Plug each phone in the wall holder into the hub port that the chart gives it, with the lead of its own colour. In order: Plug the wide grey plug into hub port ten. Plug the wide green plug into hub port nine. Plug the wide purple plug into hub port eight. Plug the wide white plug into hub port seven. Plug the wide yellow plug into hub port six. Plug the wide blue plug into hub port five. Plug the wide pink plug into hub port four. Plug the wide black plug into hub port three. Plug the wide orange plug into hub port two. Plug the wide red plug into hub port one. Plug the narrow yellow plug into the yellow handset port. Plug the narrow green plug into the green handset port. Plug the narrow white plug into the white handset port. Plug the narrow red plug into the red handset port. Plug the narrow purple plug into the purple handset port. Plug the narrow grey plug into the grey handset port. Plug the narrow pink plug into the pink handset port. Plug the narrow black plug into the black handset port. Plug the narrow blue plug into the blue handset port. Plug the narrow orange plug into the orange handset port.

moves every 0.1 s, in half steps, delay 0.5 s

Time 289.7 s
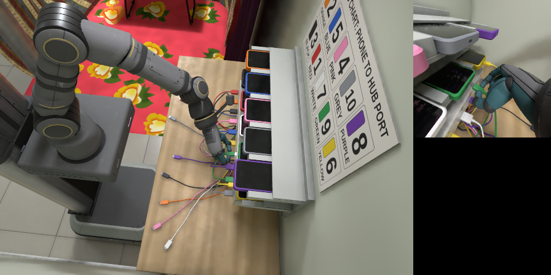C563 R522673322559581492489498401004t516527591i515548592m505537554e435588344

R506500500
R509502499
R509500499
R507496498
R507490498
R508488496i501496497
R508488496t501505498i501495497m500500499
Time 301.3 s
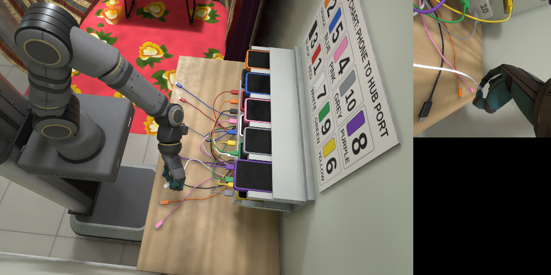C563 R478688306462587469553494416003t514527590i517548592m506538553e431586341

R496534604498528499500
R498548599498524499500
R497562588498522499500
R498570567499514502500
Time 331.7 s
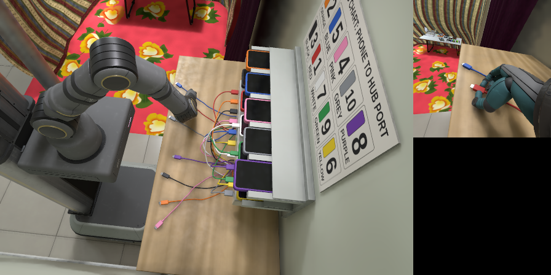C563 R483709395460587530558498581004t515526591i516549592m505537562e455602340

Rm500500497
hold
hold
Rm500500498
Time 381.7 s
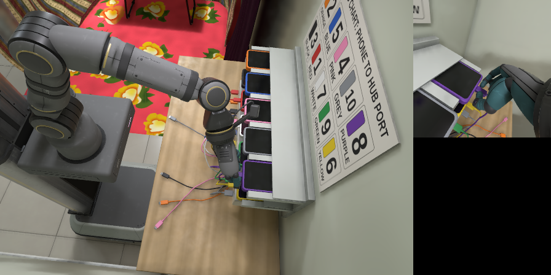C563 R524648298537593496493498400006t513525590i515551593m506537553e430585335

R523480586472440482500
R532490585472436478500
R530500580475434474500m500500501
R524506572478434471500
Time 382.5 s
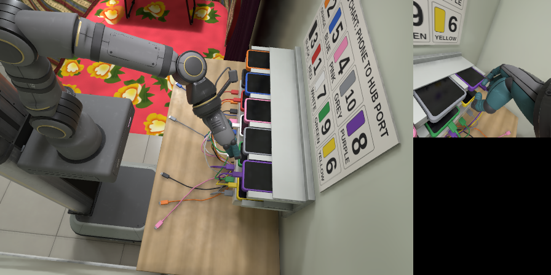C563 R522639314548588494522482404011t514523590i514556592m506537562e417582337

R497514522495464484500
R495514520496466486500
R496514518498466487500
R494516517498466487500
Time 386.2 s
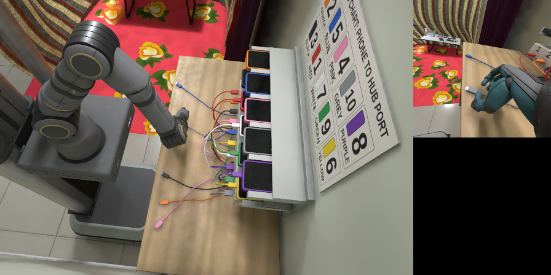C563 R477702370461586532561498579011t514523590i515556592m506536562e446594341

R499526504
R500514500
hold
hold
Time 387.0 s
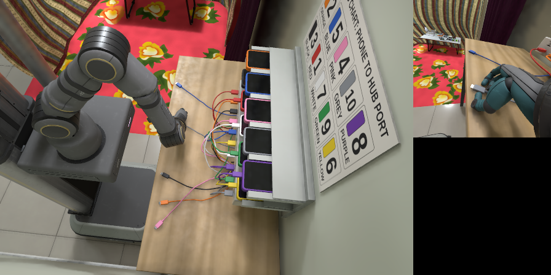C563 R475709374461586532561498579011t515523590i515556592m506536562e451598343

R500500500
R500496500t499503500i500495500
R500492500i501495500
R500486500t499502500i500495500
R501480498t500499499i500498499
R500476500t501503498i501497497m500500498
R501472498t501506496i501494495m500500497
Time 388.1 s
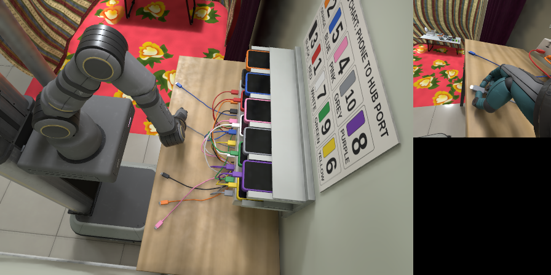C563 R475708374461586532561498579004t514526591i515549593m506536562e450597342

Rt501508497m500500497
hold
hold
R505476498m500500498
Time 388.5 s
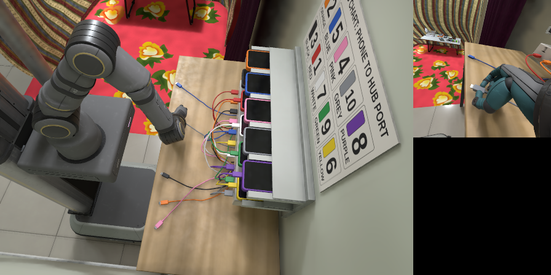C563 R475704374461586532561498579003t515527590i515548591m506537559e446594342

R513452494502502501500
R526422486509510503500
R542404476519518507500m500501498
R558394467531526509500
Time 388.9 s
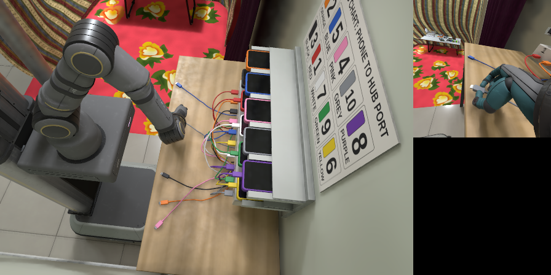C563 R475703374461586532561498579003t515527590i515549592m506537556e446594342

R569394460538532511500
R575400454547538512500
R580408451551542511500
R579422449554546510500
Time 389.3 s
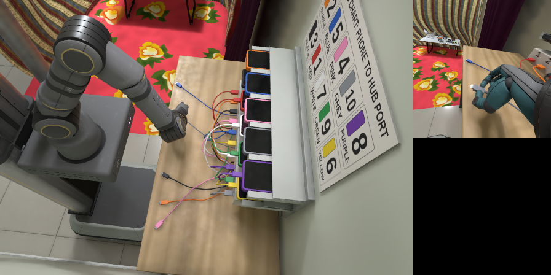C563 R477697373461586534562497578003t515527590i515549592m506537554e442591341

R577436448554548508500
R573450449556550504500
R570462450554552502500
R568474451549556498500
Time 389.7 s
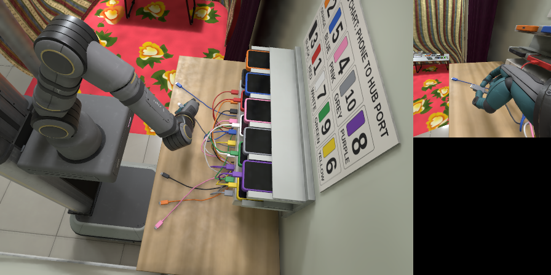C563 R487679368465575556575487565003t515527590i515548592m506538553e438589337

R563482452543560498500
R559490453535564495500
R556494454527568496500
R552500459516570497500
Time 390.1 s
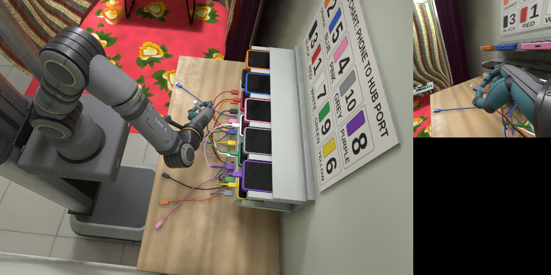C563 R500667360481553583589474537003t515527590i515548592m506538553e442591332

R547502461508572501500
R541504466501574504500
R537504466495574509500
R533502471491572514500
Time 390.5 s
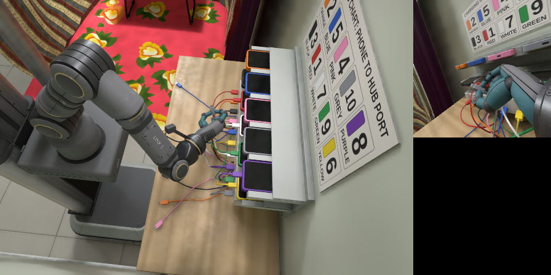C563 R511662353511529595595468499003t515527590i515548592m506538553e446594328

R528500474489570519500
R523500476490568524500
R519498477491566526500
R515496480492560529500
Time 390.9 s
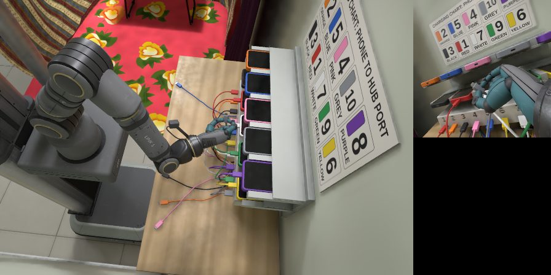C563 R521662345548522585586468460003t515527590i515548592m506538553e444593329

R512494483494556530500
R507492486496552530500
R503492486498548529500
R500490487502546530500
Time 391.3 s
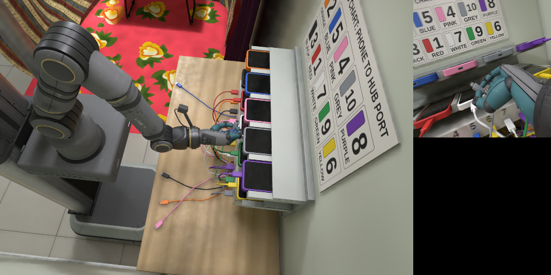C563 R527662339575532558566472430003t515527590i515548592m506538553e438589335

R499488485505546529500
R493486483507546530500
R488482481509548530500
R479476476512550534500
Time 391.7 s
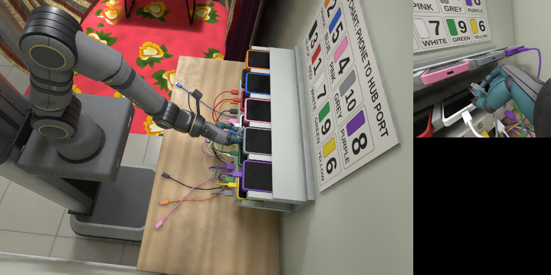C563 R529662335584546530543478412003t515527590i515548592m506538553e432586339

R469470474515552535500
R458462469520550534500
R452456467521546531500
R469458468516532520500
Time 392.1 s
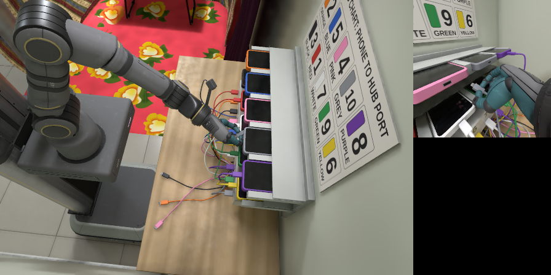C563 R529661332580559509522485403003t515527590i515548592m506538553e429585341

R488464473
R503478480502506505500
hold
hold
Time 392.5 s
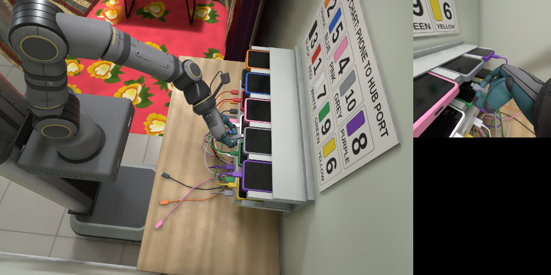C563 R524656327569572493495495400003t515527590i515548592m506538553e427584341

hold
R501498498
hold
hold
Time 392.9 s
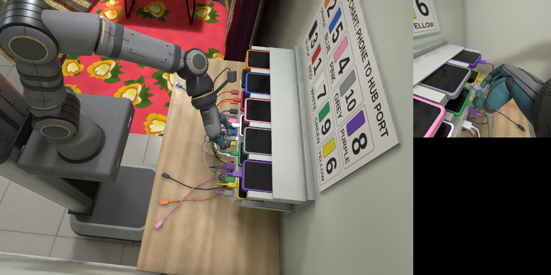C563 R520650323561579490482501402003t515527590i515548592m506538553e424583340

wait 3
R503500499502498507500
R505502498503496516500
R508502496505494521500
R508502496505494523500
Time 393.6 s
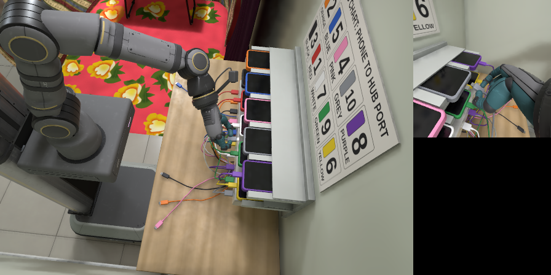C563 R520650322560579489481501402003t515527590i515548592m506538553e424583340

R508500496505494523500
R508502496505494523500
R508502496505494523500t502507497
R507502498505494523500
R505500498505496516500
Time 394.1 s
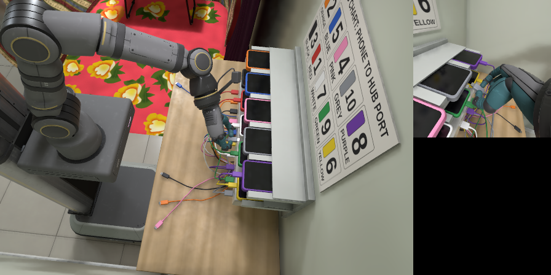C563 R520650322555583491483501401003t515527590i515548592m506538553e425583340

hold
hold
R500500500
hold
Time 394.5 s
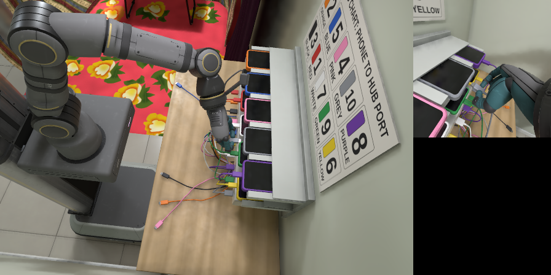C563 R521651322544590496486502401003t515527590i515548592m506538553e428584340

hold
R500502500
R502504501
hold
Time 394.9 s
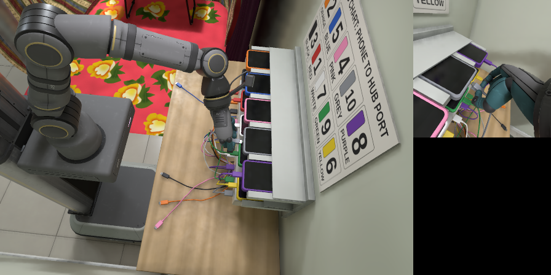C563 R522651322538593499488504401003t516527590i515548592m506538553e430585339

hold
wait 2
R501500498
R504502499
R507502498
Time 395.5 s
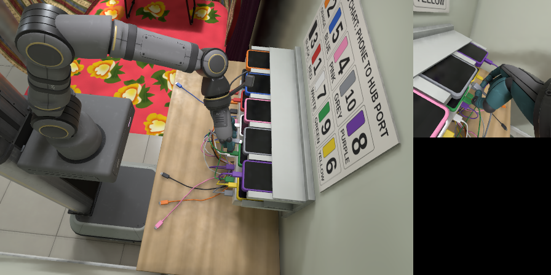C563 R522652322538593499488504401003t517527590i515548592m506538553e431585339

R509500499
R509496499
R509492499
R510490497
R510492495
R511494498
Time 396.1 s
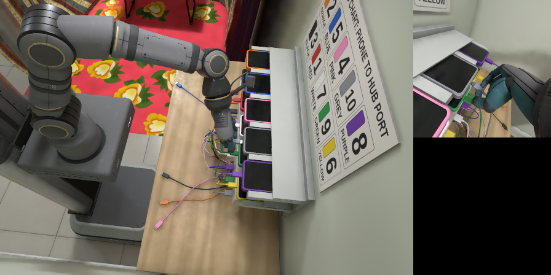C563 R522652322538593499487504401003t516527590i515548592m506538553e431586339

hold
R508498501
hold
hold
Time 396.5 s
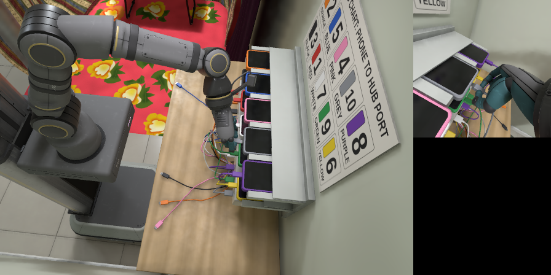C563 R523651322538593498487503401003t515527590i515549592m506538553e432586339

hold
hold
R500500500
R496502501
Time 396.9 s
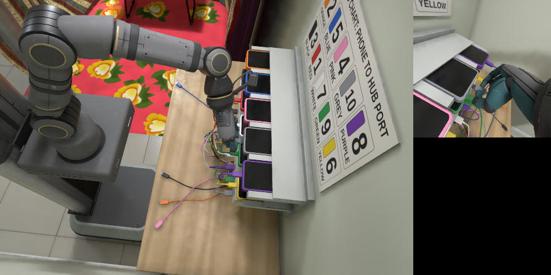C563 R523650322538593498487503401003t515527590i515549592m506538553e432586339

R491502501
R487502500
R489500501
hold
R498500499499500502500
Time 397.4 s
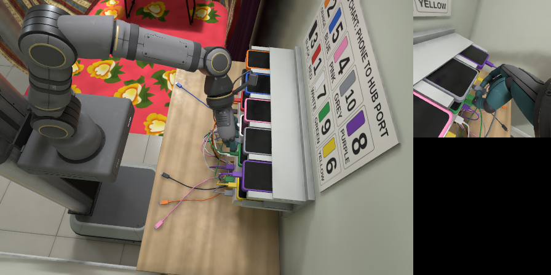C563 R523650322538593498487504401003t516527590i515549592m506538553e432586339

hold
hold
hold
R501500498496500492500
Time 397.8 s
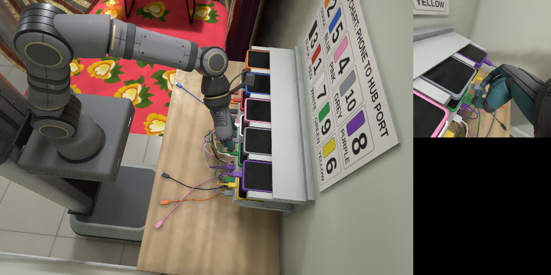C563 R522650322538592499488504401003t517527590i515548592m506538553e430585339

R503502497493500485500t499507497i501492495
R503502497491500478500
R503502497491500478500
R503500499493500483500
R503500499
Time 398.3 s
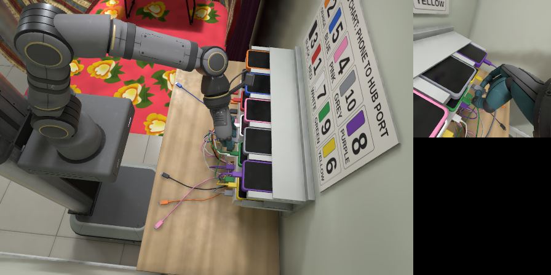C563 R521650322537593498488503401003t517527590i515548592m506538553e430585339

hold
hold
hold
hold
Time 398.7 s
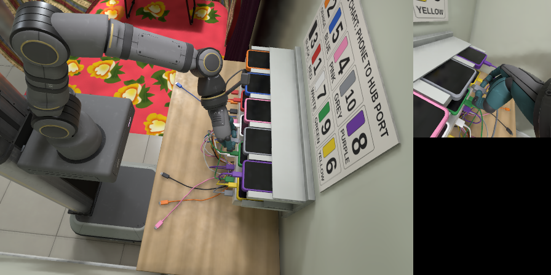C563 R522651322546589494488500401003t516527590i515548592m506538553e428584340

hold
R501500496
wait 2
R501500498498500493500
R501500498498500487500
hold
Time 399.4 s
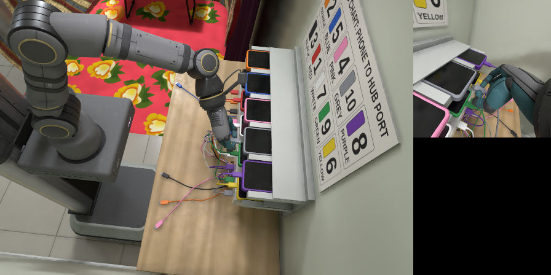C563 R522651322550586492488498401003t516527590i515548592m506538553e428584340

hold
hold
hold
R504500499
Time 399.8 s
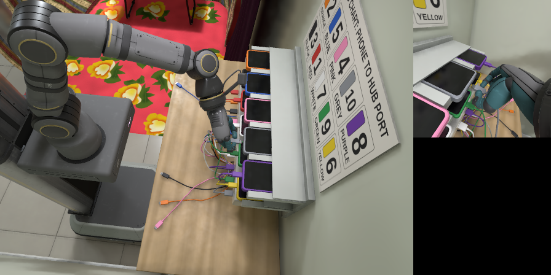C563 R523651321551586492488498401003t516527590i515548592m506538553e428584340

R506500500
R508500501
R509498499
R509496499
R511496499
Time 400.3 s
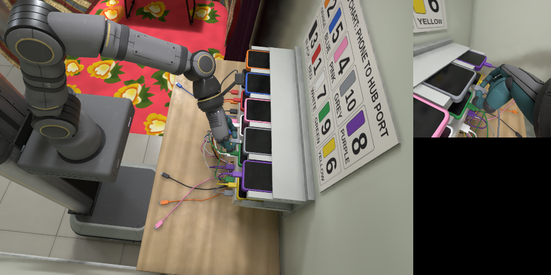C563 R523651321555583492488498401003t516527590i515548592m506538553e427584340

R511496499
R511498498
R511498498500498500500
hold
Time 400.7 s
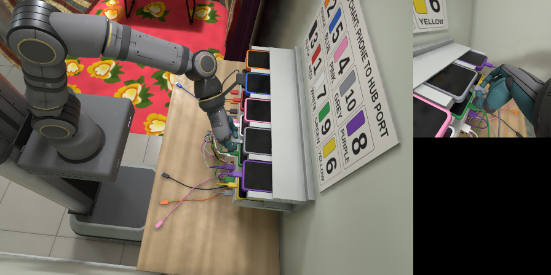C563 R523651321555583491487498401003t515527590i515548592m506538553e427584340

hold
R506500500
hold
hold
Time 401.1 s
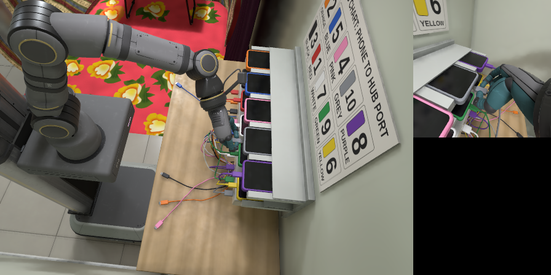C563 R524650321555583491487498401003t514527590i515549592m506538553e428584340

R500500500
R496500501t503507498
R491502501500500500500
R487500500
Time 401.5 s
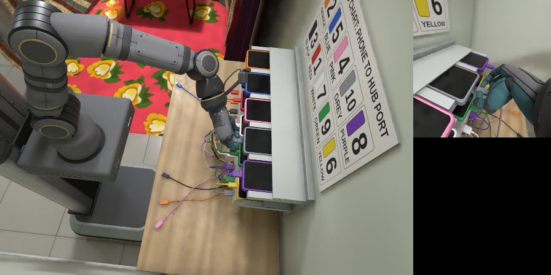C563 R525650321555583492488498401004t514527590i515548591m506538553e428584340

R490500499
hold
hold
hold
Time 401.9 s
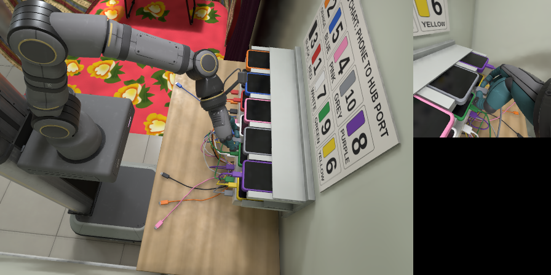C563 R524650321555583492488498401004t515527590i515548591m506538553e428584340

hold
R501502498498502493500
R503504499494502485500
R502504501494502485500
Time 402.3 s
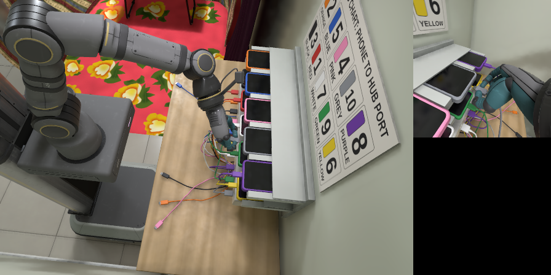C563 R523650322555583492488498401004t516527591i515548591m506538553e426584340

R502502501
hold
R503500499501500498500
hold
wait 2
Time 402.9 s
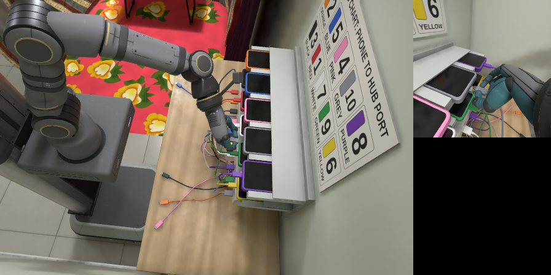C563 R523650322559580489487496401004t516527591i515548591m506538553e426584340

R503498499
R507498498
R510498497
R510498497
R509498499
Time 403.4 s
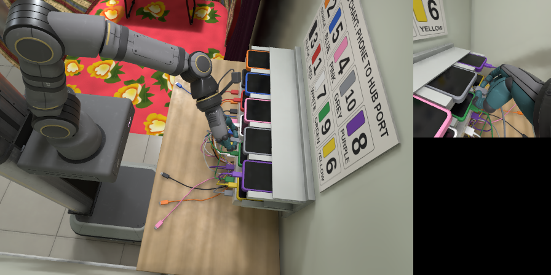C563 R523650322561578489487496401004t516527591i515548591m506538553e426584340

R511496499
R511496499
R511496498
R511498498
R511500499
